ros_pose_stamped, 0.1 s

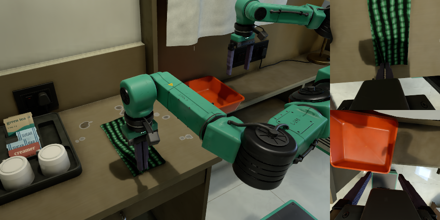R 475 27 180, 0 0 -100, 0 -100 0, 80. L 285 541 103, 0 0 -100, 1 -100 0, 3. Camera -213 770 644, 71 -43 -56, -52 -85 0
right_pose: {position: {x: 0.4751, y: 0.0266, z: 0.1803}, orientation: {x: 1.000, y: 0.000, z: -0.001, w: 0.001}}
right_gripper: {position: 0.0800}
left_pose: {position: {x: 0.2847, y: 0.5411, z: 0.1030}, orientation: {x: 1.000, y: 0.003, z: 0.002, w: 0.001}}
left_gripper: {position: 0.0028}

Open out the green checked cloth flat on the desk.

right_pose: {position: {x: 0.4750, y: 0.0267, z: 0.1803}, orientation: {x: 1.000, y: 0.000, z: -0.001, w: 0.000}}
left_pose: {position: {x: 0.2848, y: 0.5331, z: 0.1128}, orientation: {x: 1.000, y: 0.003, z: 0.002, w: 0.001}}
left_gripper: {position: 0.0017}
